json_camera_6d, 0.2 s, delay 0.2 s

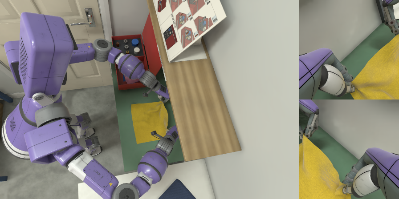R 117 184 1065, -14 13 98, 81 -55 19, 0, tips 14 40 125, 21 52 126, 3 50 127, -13 47 121. L 86 8 1127, -2 45 89, -98 -17 6, 0, tips 15 -44 124, 22 -51 126, 6 -48 125, -13 -47 121. Base. Camera 1113, 11 -35 -93
{"right": {"position": [0.117, 0.184, 1.065], "rotation": [-0.567, -0.823, 0.027, 0.812, -0.552, 0.190], "gripper": 0.000, "thumb": [0.014, 0.040, 0.125], "index": [0.021, 0.052, 0.126], "middle": [0.003, 0.050, 0.127], "ring": [-0.013, 0.047, 0.121]}, "left": {"position": [0.086, 0.008, 1.127], "rotation": [-0.184, 0.877, -0.444, -0.983, -0.174, 0.064], "gripper": 0.000, "thumb": [0.015, -0.044, 0.124], "index": [0.022, -0.051, 0.126], "middle": [0.006, -0.048, 0.125], "ring": [-0.013, -0.047, 0.121]}, "base": [0.000, 0.000, 0.000]}

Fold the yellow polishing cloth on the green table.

{"right": {"position": [0.128, 0.188, 1.081], "rotation": [-0.572, -0.820, 0.022, 0.811, -0.562, 0.159], "gripper": 0.000, "thumb": [0.021, 0.082, 0.101], "index": [0.019, 0.026, 0.113], "middle": [0.006, 0.035, 0.118], "ring": [-0.013, 0.047, 0.121]}, "left": {"position": [0.097, 0.012, 1.143], "rotation": [-0.187, 0.875, -0.446, -0.982, -0.161, 0.096], "gripper": 0.000, "thumb": [0.021, -0.082, 0.101], "index": [0.018, -0.025, 0.113], "middle": [0.005, -0.037, 0.119], "ring": [-0.013, -0.047, 0.121]}, "base": [0.000, 0.000, 0.000]}
